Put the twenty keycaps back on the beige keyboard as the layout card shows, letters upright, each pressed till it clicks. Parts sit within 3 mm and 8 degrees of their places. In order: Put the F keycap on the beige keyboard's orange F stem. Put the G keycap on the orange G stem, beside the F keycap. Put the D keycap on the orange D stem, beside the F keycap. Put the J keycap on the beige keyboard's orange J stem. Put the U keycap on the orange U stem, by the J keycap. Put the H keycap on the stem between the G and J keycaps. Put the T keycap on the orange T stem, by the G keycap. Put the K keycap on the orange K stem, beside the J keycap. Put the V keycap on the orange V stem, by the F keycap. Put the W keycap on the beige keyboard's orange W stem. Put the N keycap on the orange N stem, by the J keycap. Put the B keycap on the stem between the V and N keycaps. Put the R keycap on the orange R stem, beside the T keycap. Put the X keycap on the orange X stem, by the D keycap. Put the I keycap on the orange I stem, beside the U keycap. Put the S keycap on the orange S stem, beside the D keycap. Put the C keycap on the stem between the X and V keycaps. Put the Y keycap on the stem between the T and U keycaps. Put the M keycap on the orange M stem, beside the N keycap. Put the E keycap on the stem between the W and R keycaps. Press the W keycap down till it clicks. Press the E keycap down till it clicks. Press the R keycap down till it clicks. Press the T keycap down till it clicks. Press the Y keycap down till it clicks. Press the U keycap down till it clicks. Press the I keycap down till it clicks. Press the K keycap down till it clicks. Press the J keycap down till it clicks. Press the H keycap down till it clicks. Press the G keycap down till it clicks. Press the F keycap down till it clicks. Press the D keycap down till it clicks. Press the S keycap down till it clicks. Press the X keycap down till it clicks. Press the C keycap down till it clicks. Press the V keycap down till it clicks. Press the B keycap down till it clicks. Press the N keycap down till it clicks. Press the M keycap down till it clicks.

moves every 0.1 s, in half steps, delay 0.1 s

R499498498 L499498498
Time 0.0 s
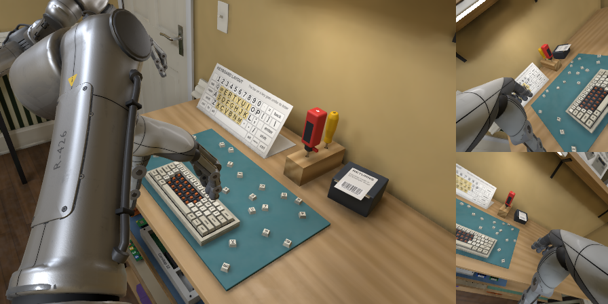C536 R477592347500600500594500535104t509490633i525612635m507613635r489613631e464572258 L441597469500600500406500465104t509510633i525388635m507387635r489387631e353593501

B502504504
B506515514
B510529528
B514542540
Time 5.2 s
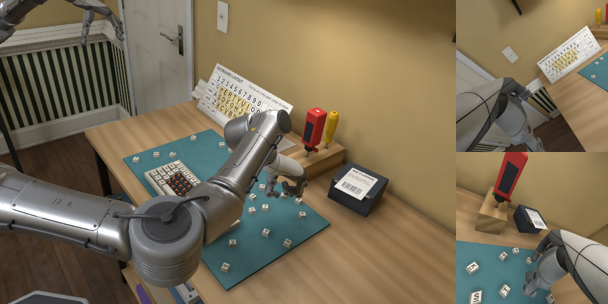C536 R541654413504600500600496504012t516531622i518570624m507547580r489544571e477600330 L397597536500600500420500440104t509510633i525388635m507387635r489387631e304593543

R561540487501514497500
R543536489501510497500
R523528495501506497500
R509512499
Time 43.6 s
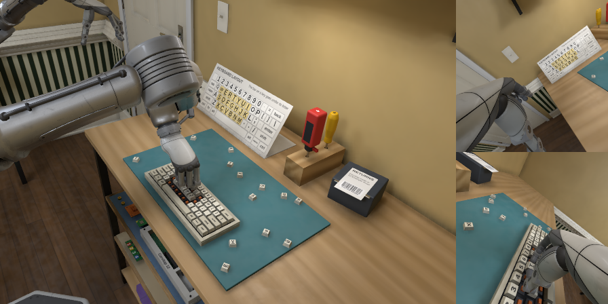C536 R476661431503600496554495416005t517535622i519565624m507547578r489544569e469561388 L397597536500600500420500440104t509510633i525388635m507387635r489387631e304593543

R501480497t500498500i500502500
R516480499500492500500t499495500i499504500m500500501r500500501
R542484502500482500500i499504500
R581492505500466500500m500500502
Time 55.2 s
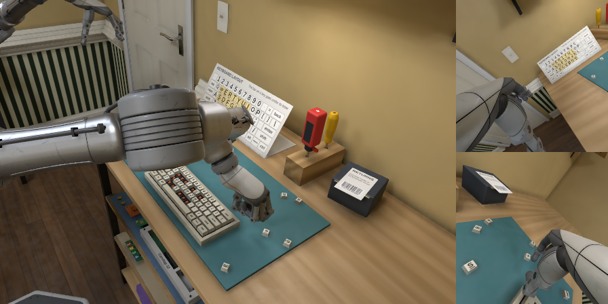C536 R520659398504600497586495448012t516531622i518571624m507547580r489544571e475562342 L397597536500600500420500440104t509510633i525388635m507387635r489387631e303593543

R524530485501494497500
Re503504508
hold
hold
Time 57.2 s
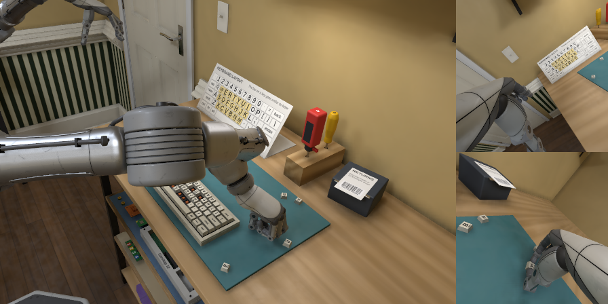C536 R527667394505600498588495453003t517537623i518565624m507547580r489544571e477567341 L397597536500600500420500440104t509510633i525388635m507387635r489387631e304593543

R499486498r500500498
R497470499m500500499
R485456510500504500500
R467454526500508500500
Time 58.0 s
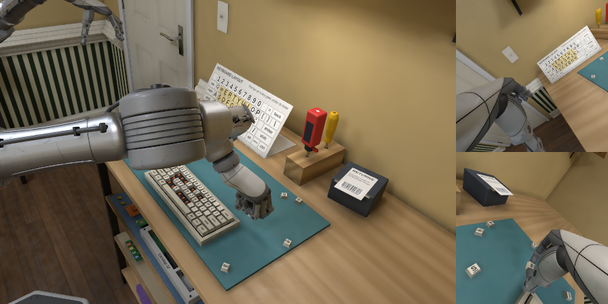C536 R515658403505600497583495444003t517536622i518565624m507547578r489544569e476562348 L397597536500600500420500440104t509510633i525388635m507387635r489387631e304593543

R398492582500526500500e497506602
R400492581499526503500e493514604
R400494581499524503500e489518602
R400500581501524502500e483520606
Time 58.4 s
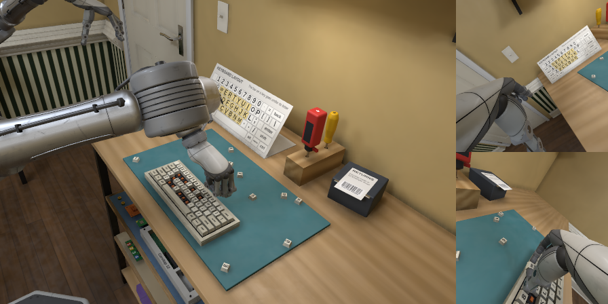C536 R494657421504600496571494430003t517536622i518565624m507547578r489544569e475563368 L397597536500600500420500440104t509510633i525388635m507387635r489387631e304593543

R399504579501524502500
R404506576498524501500
R425510558498518501500
R453514535501510502500
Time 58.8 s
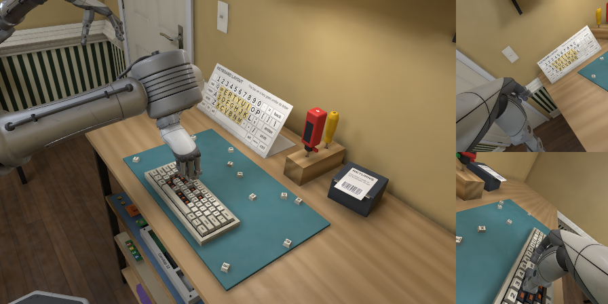C536 R473657438504600495558494419003t517536622i518565624m507547578r489544569e471567389 L397597536500600500420500440104t509510633i525388635m507387635r489387631e304593543

R480510513
R494502502501502502500
hold
hold
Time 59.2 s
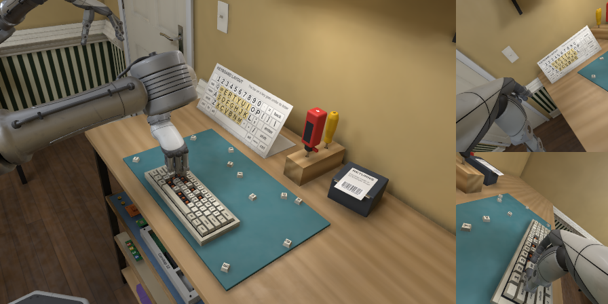C536 R467659443503600495554494416003t517536622i518565624m507547578r489544569e469570395 L397597536500600500420500440104t509510633i525388635m507387635r489387631e304593543

R501504497502498499500
R500510496502496499500i500499500
Rt500499500i500501500
R501498497
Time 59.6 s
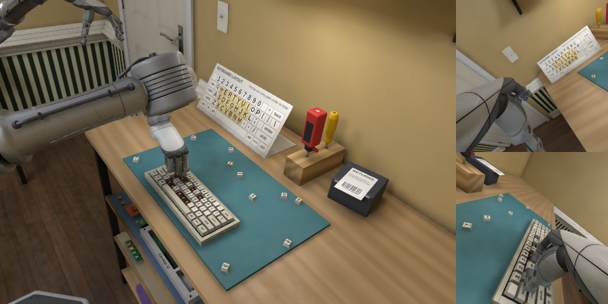C536 R467660443503600496555495416003t517536622i518565624m507547578r489544569e469570395 L397597536500600500420500440104t509510633i525388635m507387635r489387631e304593543

R501490497t500498500i500501500
R500482500500498500500t500498500i500502500
R501480516500492500500t499496500i499503500
R504484540500486500500t499496500i499504500m500500501r500500501
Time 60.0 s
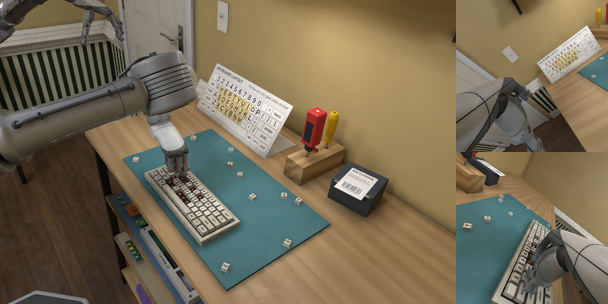C536 R467659443503600496555495417006t517535622i518567624m507547578r489544569e469569395 L397597536500600500420500440104t509510633i525388635m507387635r489387631e304593543

R509492584500472500500
R514500622500458500500m500500502r500500502
R515506638502450499500
R514510641503450498500
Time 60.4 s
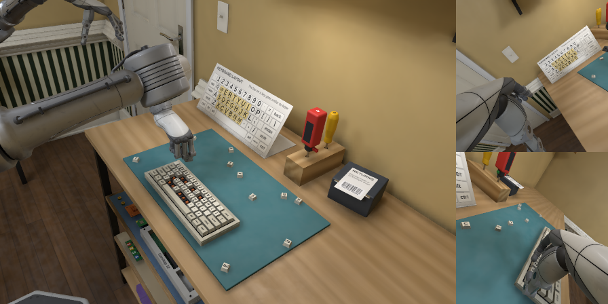C536 R469657460503600496571495429012t516531622i518570624m507547579r489544570e463570406 L397597536500600500420500440104t509510633i525388635m507387635r489387631e304593543

R516518640503450498500
R516524632503452498500
R512526599503462498500
R507522562505476497500
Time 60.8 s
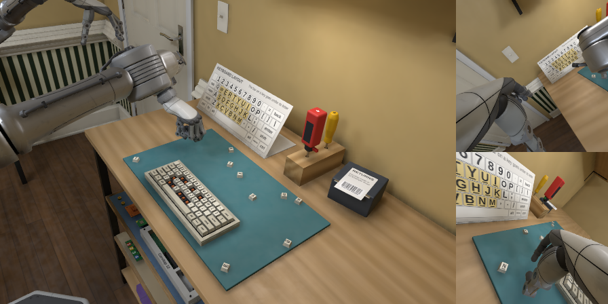C536 R473661490504600496591495458012t516531622i518571624m507547580r489544571e450577423 L397597536500600500420500440104t509510633i525388635m507387635r489387631e304593543

R504512528506488498500
hold
hold
R498498497502498499500
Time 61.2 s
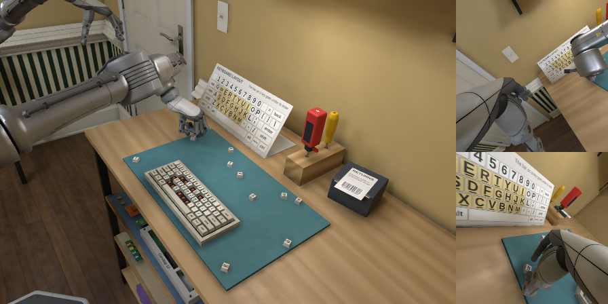C536 R474664499504600498595495468012t516531622i518571624m507547580r489544571e446582427 L397597536500600500420500440104t509510633i525388635m507387635r489387631e304593543

R498500497t500502500i500498500
R498512497t501505500i501494500
R500522496502502499500t501505500
R501516497t501505500i501494500
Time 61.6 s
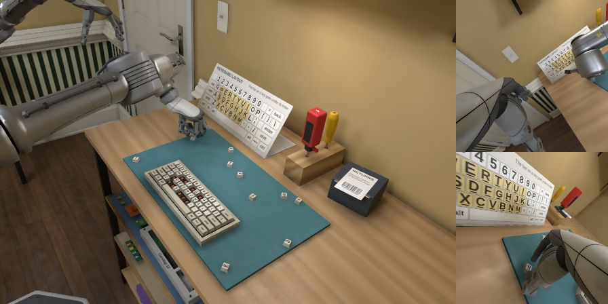C536 R473665499505600499595495469009t517533622i518569624m507547580r489544571e447582427 L397597536500600500420500440104t509510633i525388635m507387635r489387631e304593543

R501504497t501505500i501494500
Rt500501500i500499500
Ri500499499m499500499r500500499
hold
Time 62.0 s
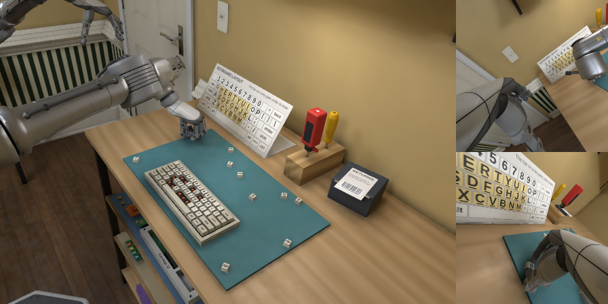C536 R474667499505600499595495468003t517536623i519564625m507547580r489544571e446583427 L397597536500600500420500440104t509510633i525388635m507387635r489387631e304593543

R498498497m500500498r500500498
R498484497
R498472494500498500500
R500468478500494500500
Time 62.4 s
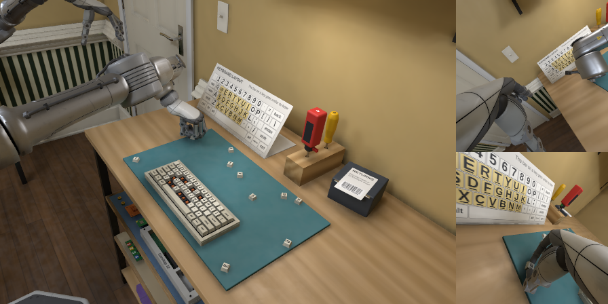C536 R474666499505600499595495469004t517536622i519564624m507547578r489544569e446583427 L397597536500600500420500440104t509510633i525388635m507387635r489387631e304593543

R500472455500488500500
R501472416500474500500
R500472381498464501500
R500478362498458501500
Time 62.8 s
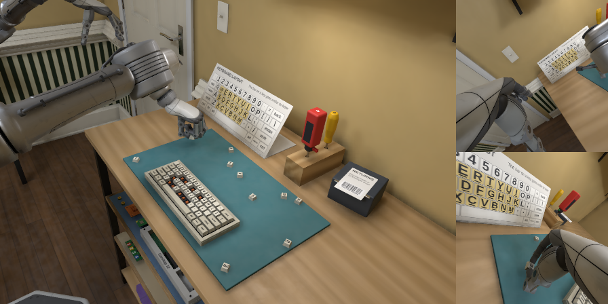C536 R474660487506600500598494482004t517536623i519564624m507547578r489544569e454573417 L397597536500600500420500440104t509510633i525388635m507387635r489387631e304593543

R498486361498458501500
R498490363498458501500
R500494362497458502500
R500496362497458502500e529462365
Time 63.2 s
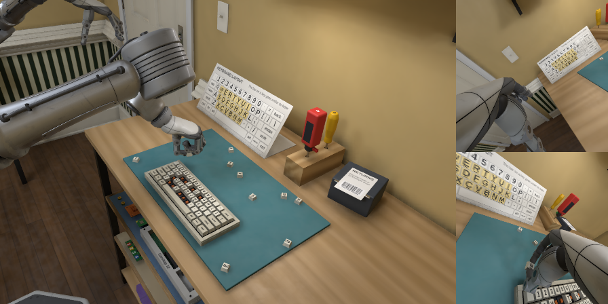C536 R474657458506600502599494514004t517536623i519564624m507547578r489544569e468559391 L397597536500600500420500440104t509510633i525388635m507387635r489387631e304593543

R503498365498458501500
R516502378498458501500
R528506392498460501500
R506512406498470501500
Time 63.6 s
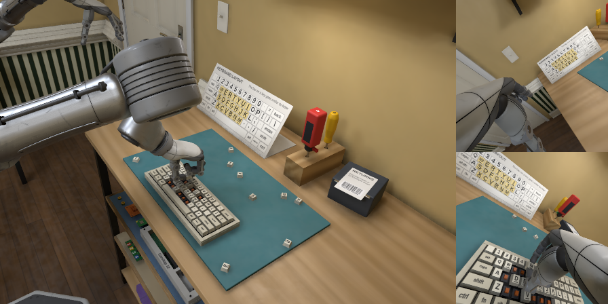C536 R476657432505600503590494544004t517536623i519564624m507547578r489544569e473552360 L397597536500600500420500440104t509510633i525388635m507387635r489387631e303593543

R477514420500482500500e494502423
R475508454500492500500e496502464
R488502484
hold
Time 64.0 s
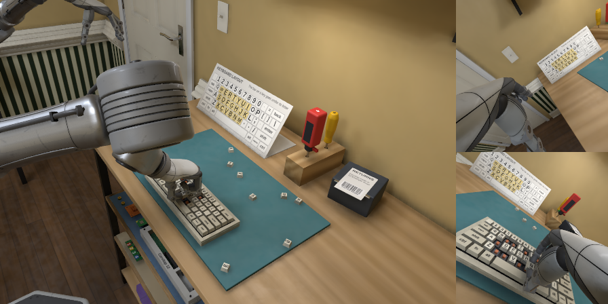C536 R474660418505600504584494554004t517536623i519564624m507547578r489544569e472553341 L397597536500600500420500440104t509510633i525388635m507387635r489387631e304593543

hold
hold
hold
R498496497
